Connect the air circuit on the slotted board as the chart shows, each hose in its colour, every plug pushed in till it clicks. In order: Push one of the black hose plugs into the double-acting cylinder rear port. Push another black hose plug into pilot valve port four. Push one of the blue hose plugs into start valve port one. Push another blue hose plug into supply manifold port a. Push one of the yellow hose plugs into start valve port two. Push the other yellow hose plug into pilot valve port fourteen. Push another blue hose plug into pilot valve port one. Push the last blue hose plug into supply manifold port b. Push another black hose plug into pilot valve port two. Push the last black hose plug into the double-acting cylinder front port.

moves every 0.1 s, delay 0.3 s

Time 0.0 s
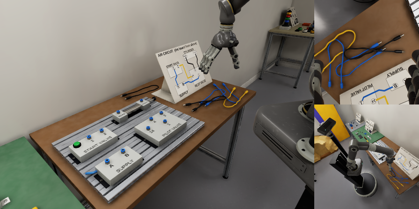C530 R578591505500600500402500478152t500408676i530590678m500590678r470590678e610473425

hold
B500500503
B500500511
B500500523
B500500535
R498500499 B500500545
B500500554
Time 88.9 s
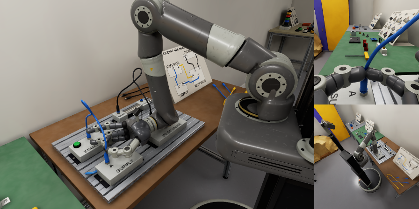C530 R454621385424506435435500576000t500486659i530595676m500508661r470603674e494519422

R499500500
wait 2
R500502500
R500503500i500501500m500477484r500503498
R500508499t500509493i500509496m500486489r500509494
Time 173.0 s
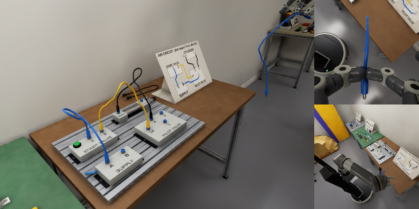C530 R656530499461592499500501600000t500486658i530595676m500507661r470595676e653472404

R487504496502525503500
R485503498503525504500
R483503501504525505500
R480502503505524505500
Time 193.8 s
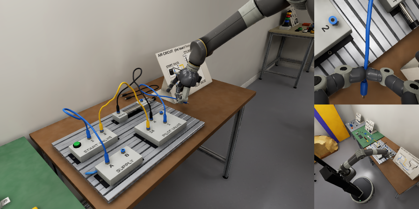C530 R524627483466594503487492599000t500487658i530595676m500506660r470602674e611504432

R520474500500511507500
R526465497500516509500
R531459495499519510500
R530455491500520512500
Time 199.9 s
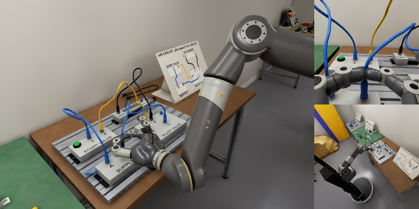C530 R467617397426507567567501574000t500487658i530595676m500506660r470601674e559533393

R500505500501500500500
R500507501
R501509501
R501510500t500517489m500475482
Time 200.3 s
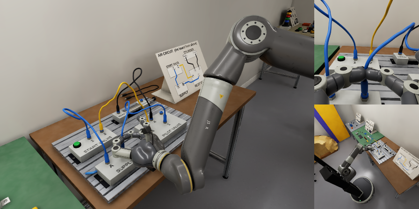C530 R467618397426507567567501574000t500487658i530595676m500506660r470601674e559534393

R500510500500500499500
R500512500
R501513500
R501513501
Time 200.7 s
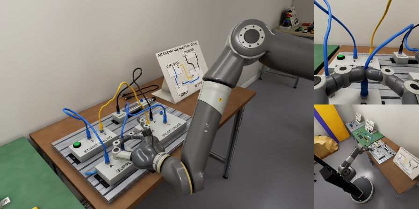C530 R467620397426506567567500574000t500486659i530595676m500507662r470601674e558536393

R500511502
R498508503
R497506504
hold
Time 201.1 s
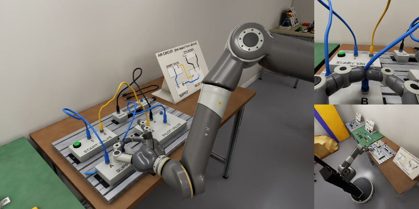C530 R468623396426507567567500574000t500486659i530595676m500507661r470601674e557538392

R498504504
hold
hold
R497505504
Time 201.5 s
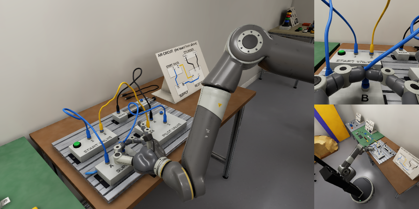C530 R468623396426507567567500574000t500487659i530595676m500507661r470601674e557538392

hold
R497506505
hold
hold
hold
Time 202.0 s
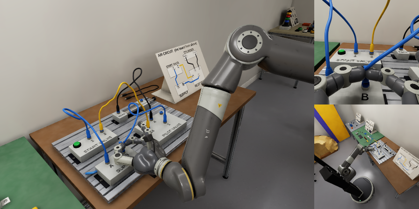C530 R468624396426507567567500574000t500487659i530595676m500507661r470601674e557539392

R497502504
R497500504
R497497504
R498495504
R498494503e502497504
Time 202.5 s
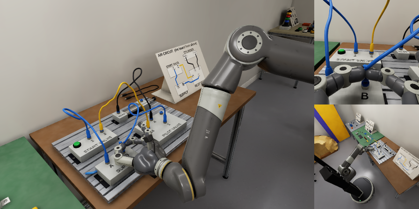C530 R468624396426507567567500574000t500487659i530595676m500507661r470601674e557538392

R498494503
R497494504
R497493504
R497494503
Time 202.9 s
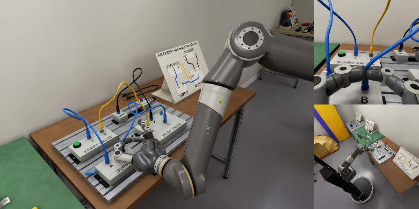C530 R468620396426507567567500574000t500486659i530595676m500507661r470601674e558536393

R498496502
hold
hold
hold
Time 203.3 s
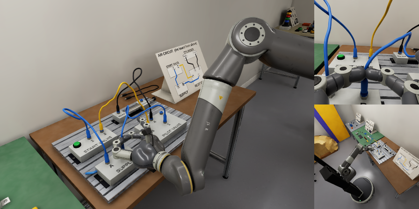C530 R467618397426507567567500574000t500487659i530595676m500507661r470601674e559534393

Rt500515490i500503499m500478484r500503498
Rt500507494i500514492m500490492r500513491
Rt500498497i500522487m500504497r500521485
Rt500495499i500520487m500509499r500519486
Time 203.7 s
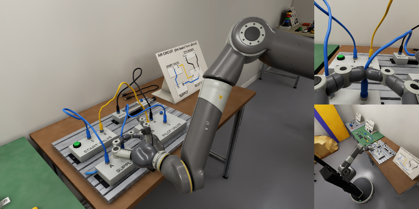C530 R467618397426507567567500574000t500487659i530595676m500507661r470601674e559534393

R500499500t500494499i500516489m500510499
Ri500511491m500509500r500506495
Rt500498500m500503500r500506495
hold
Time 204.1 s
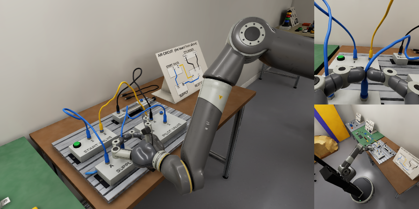C530 R467618397426507567567500574007t500483658i530617663m500514660r470619662e559534393

R500501500i500503497
R500503500r500501499
R500505500
R501505500
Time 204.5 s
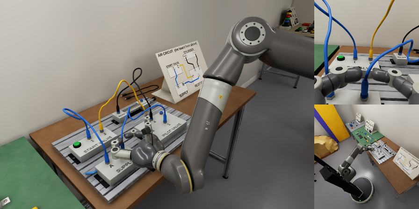C530 R467618397426507567567500574013t500481658i530622659m500517660r470624657e559534393

R501503500
hold
hold
Rt500504500i500502498m500496500
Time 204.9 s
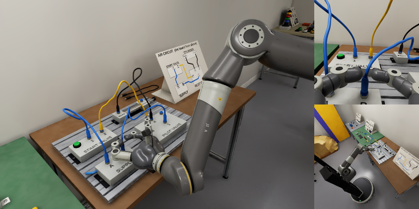C530 R467620397426507567567500574013t500481658i530622659m500517660r470623658e558536393

Rt500505500
R500501500m500496500
Rt500504500i500503497m500495500
Rt500504500
Rm500495500
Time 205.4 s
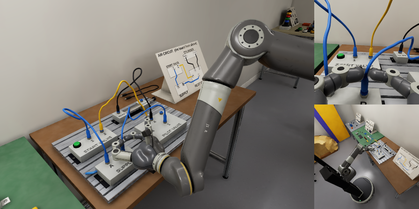C530 R467620397426507567567500574005t500485658i530621660m500514660r470623658e558536393

Rt500504500m500495500
Rt500504500m500495500
Rt500504500m500495500
Rt500500499m500494499
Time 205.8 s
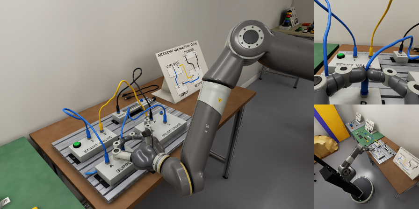C530 R467620397426507567567500574000t500488658i530621660m500510660r470623658e558536393

Rt500504497i500503497m500493496r500501499
Rt500510494i500500499m500485490r500498502
Rt500515490i500496503m500478484r500494505
R500502500t500517489i500494505m500476482r500491507
R500503501i500494504r500491507
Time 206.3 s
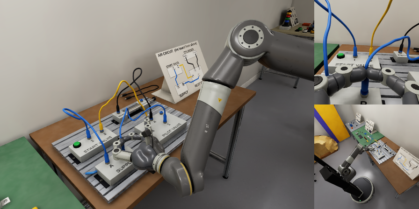C530 R467620397426507567567500574000t500488659i530621661m500508662r470623659e558536393

R500505501i500496503m500475482r500493505
R500507500i500496502r500497502
R500508500i500494504
R500509500i500496503r500501499
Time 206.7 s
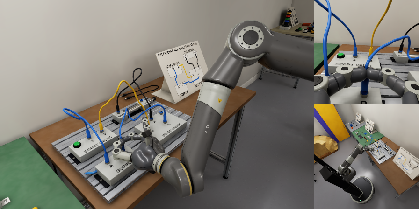C530 R467621397426507567567500574000t500489659i530611668m500508662r470610669e558537393

R501510500i500494503m500476482
R501510500t500513491i500498501m500479486r500503498
Rt500512492i500502499m500482488r500506496
Ri500500499m500481487r500507495
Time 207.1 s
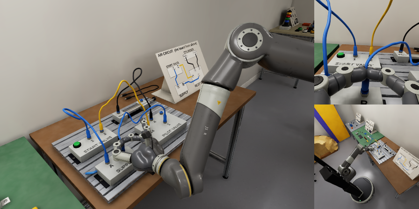C530 R467622397426506567567500574000t500489659i530607671m500508662r470605672e557538393

R501507501i500500499
Rt500513491i500502499m500480486r500505496
Ri500497501m500479486
Rt500514491i500496502m500479485
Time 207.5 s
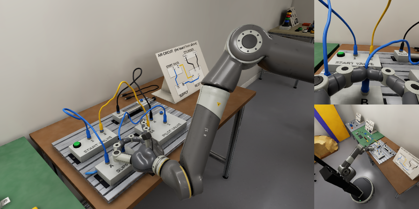C530 R467622397426506567567500574000t500489659i530605672m500508662r470606671e557538393

Rt500514490i500499500m500478484r500505496
R499501500500500500500t500515490i500497501m500477484r500505497
Ri500496502m500477483
Rt500516489m500476482r500504497
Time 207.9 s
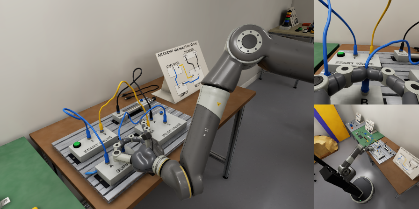C530 R467623397426506567567500574000t500489659i530602673m500508662r470605672e557538393

Ri500496502m500475482
Ri500496502m500475481
R500500500500500500500r500502499
Ri500497501
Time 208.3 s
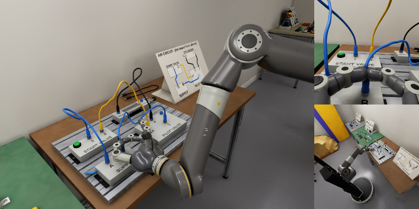C530 R467622397426506567567500574000t500489659i530599674m500508662r470608671e557538392

hold
hold
R500500500
hold
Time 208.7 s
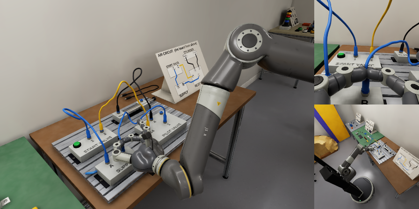C530 R467622397426505567567500574000t500489659i530595676m500508662r470606672e557538392

hold
Rt500516488
R500502500t500516489m500475482
R500505501t500508492i500509496m500485488r500505496
R501508501499500499500t500495497i500517491m500503495r500508494
R501508501t500486500i500522487m500514498r500516488
Rt500485501m500516499
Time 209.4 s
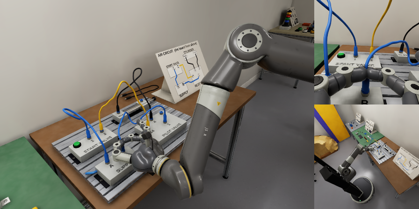C530 R467622397426505567567500574000t500489659i530595676m500508662r470607671e557538392

Rt500484503i500515489r500513489
Rt500488501i500510492m500506501r500508493
Rt500497499m500501500
Rt500501499
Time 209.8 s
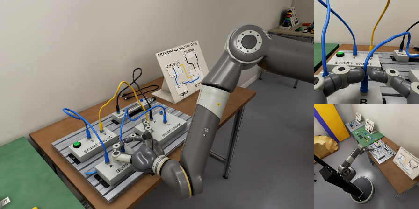C530 R467624397426507567567500574018t500479658i530616664m500520660r470618663e557539393

Rr500505496
Ri500502498
R500499500r500502498
R501498500
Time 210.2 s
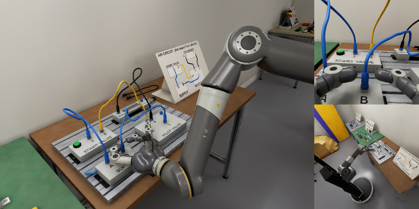C530 R467624397426507567567500574027t500473658i530623659m500524660r470622659e557539392

R502496499i500503497
R503495498
R506494495
R509494492
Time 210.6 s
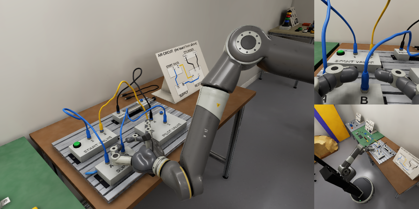C530 R467624397426507567567500574026t500474658i530622659m500523660r470624657e557538393

R514493487
R517492485
R518487487499500500500
R518481493497499501500
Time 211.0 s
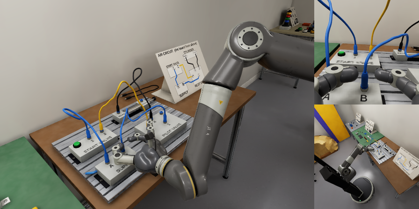C530 R470621394426507567567500574026t500474658i530622659m500523660r470624657e558535392

R518476505494497502500e516472516
R518473517490495502500e527462527
R520472531486494502500e539454535
R524474539482493502500
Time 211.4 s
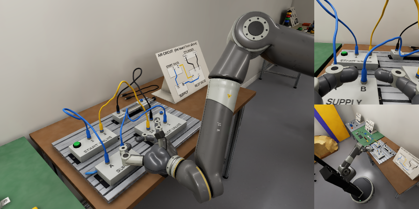C530 R479613390424509564565505576026t500474658i530622659m500523660r470624657e562526395

R529481543480493500500
R532487544480494498500
R534493543479497496500
R534498544479500494500
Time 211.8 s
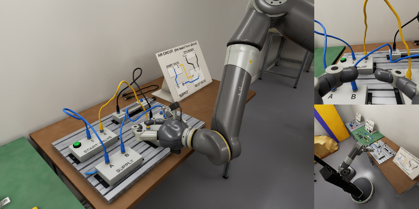C530 R490602406418523553557526578026t500474658i530622659m500523660r470624657e583505410

R532500546479502493500
R530501548478505492500
R526499550479508492500
R521497550479511493500
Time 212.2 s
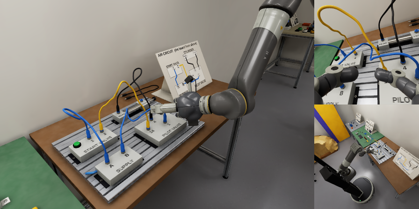C530 R503601422419540543558544568026t500474658i530622659m500523660r470624657e609488416

R517495549480513494500
R513492547480514495500
R510490540481513496500
R509489533483512496500
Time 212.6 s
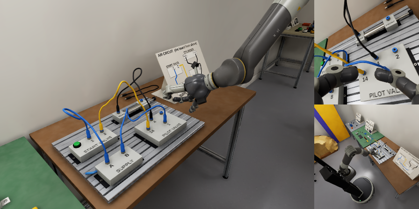C530 R515601446432563537573557539026t500474658i530622659m500523660r470624657e624481414

R508489526484512496500
R506489520486511497500
R506490517487510497500
R509490517485511496500
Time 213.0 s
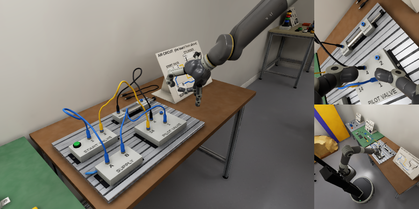C530 R519597461441574531580559511026t500474658i530622659m500523660r470624657e622476406

R511489516483513495500
R513490516482514493500
R515491517481515492500e486509504
R516490518481515492500
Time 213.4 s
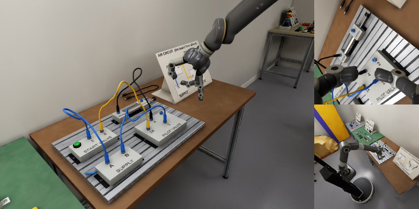C530 R523591469450584521582554479026t500474658i530622659m500523660r470624657e612475396

R518489520482516491500
R517488520484516490500
R517488521485516489500
R517488522486517488500
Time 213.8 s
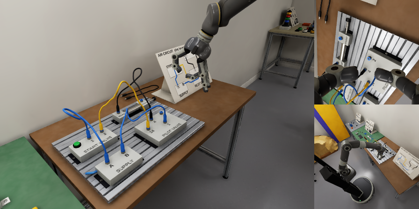C530 R530586476463593505578534447026t500474658i530622659m500523660r470624657e606479399

R517487522487518487500
R514486519489518487500
R512486517491518487500
R509487514493517487500
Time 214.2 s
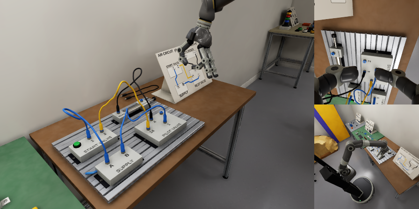C530 R537580484477597494567511426026t500474658i530622659m500523660r470624657e599488407

R507490511494514489500
R505494507496510492500
R503498505498506495500
R502500502499503497500
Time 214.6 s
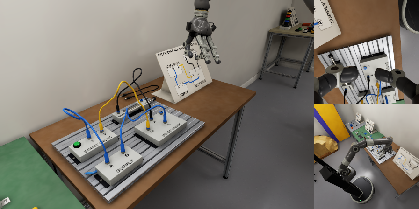C530 R541573490493599485545490411026t500474658i530622659m500523660r470624657e593499415

R501501501499501499500
hold
hold
hold
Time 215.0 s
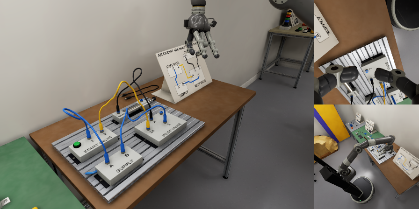C530 R542572491498598483536484408026t500474658i530622659m500523660r470624657e592503417

B503500500
B511500500
B523500500
B534500500
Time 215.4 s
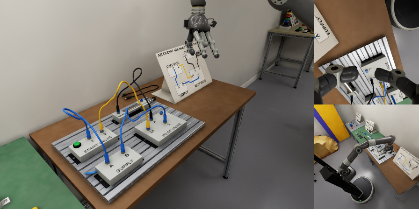C530 R542572492498598482536484408026t500474658i530622659m500523660r470624657e592503418

B543500500
B551500499
B557500499
B561500499
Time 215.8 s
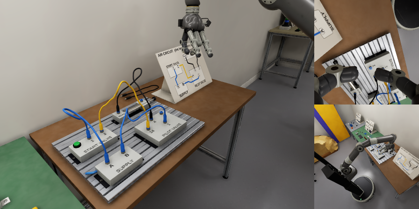C530 R532572496498598482536484408026t500474658i530622659m500523660r470624657e579503423

B564500499
B565500499
B563500499
B559500499
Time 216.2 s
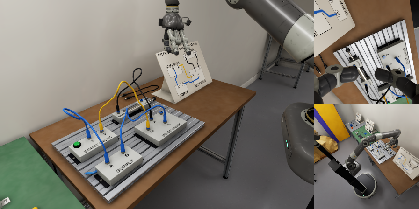C530 R505572508498598482536484408026t500474658i530622659m500523660r470624657e554503434

B554500499
B546500499
B537500500
B527500500
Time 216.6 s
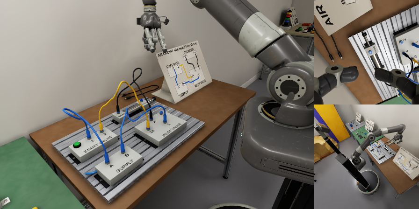C530 R483572517498598482536484408026t500474658i530622659m500523660r470624657e530503444

B516500500
hold
hold
R501503500 B500500500
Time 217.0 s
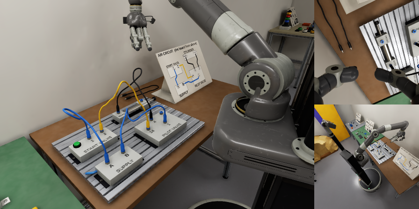C530 R470572523498598482536484408026t500474658i530622659m500523660r470624657e518503449

R499510502
R497520504500499500500
R498528506
R498537508500498500500
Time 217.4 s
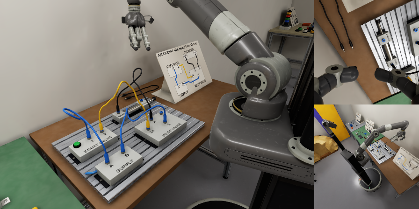C530 R469574524498598482536484408026t500474658i530622659m500523660r470624657e518503449

R496545510
R496551511500498500500
R496552511
R496551511501498501500
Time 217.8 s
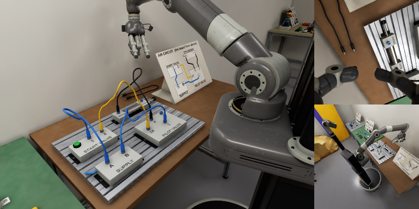C530 R468590527499598482538483409026t500474658i530622659m500523660r470624657e515511453

R495548509
R495544507
R496539506
R497531505
